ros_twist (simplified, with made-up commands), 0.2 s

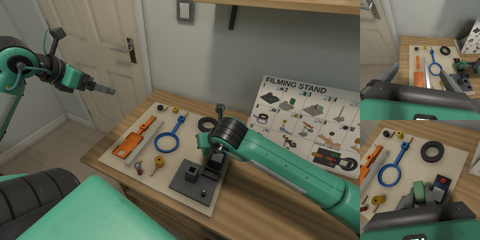R 521 202 104, 39 42 -82, 70 -72 -4, 24. L 376 536 309, 74 -5 -67, -6 -100 1, 110. Base. Head 34 42. Camera 122 50 599, 61 42 -68, 56 -83 0

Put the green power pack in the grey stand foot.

right_twist: {linear: {x: -0.040, y: -0.037, z: 0.015}, angular: {x: 0.10, y: 0.02, z: 0.66}}
right_gripper: {position: 0.000}
left_twist: {linear: {x: 0.000, y: 0.000, z: 0.000}, angular: {x: 0.00, y: 0.00, z: 0.00}}
left_gripper: {position: 0.110}
cmd_vel: {linear: {x: 0.000, y: 0.000}, angular: {z: 0.00}}
head: {pan: 0.00, tilt: 0.00}
